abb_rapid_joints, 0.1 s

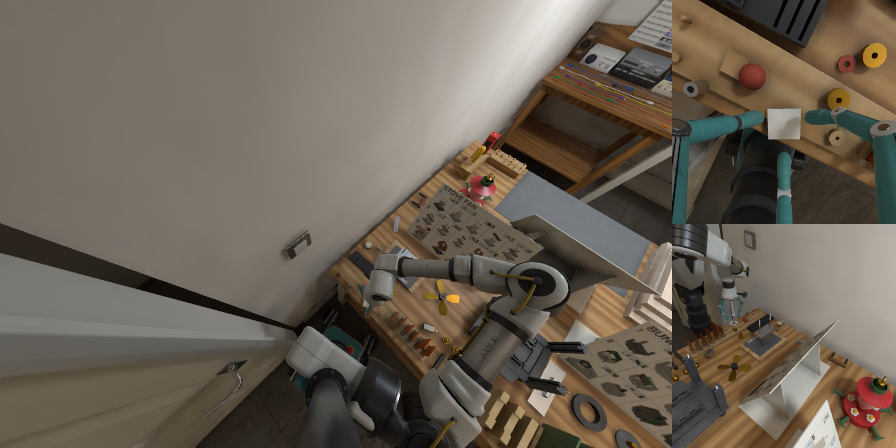R joints 116 14 -124 128 -89 56 32, 285 -1 40, 0 0 -100, -27 -96 0, 51, tips 0 -32 199, 28 16 200, -28 16 200. Torso joints 318. Base. Camera 84 31 1024, 39 26 -88, 54 -84 0
MoveAbsJ [115.6,14.4,-123.5,127.7,-88.6,55.6,32.5], vmax, fine, tool0;
g_MoveTo 50.8;
Set_thumb [0.0,-31.6,199.4];
Set_index [27.5,16.2,199.8];
Set_middle [-27.5,16.2,199.8];
Set_torso [317.7];
Set_base [0.0,0.0,0.0];

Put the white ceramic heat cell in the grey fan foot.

MoveAbsJ [113.9,13.6,-124.7,127.0,-91.0,54.9,33.3], vmax, fine, tool0;
g_MoveTo 50.2;
Set_thumb [0.0,-31.8,199.4];
Set_index [27.1,16.0,199.2];
Set_middle [-27.1,16.0,199.2];
Set_base [-0.1,0.1,0.0];
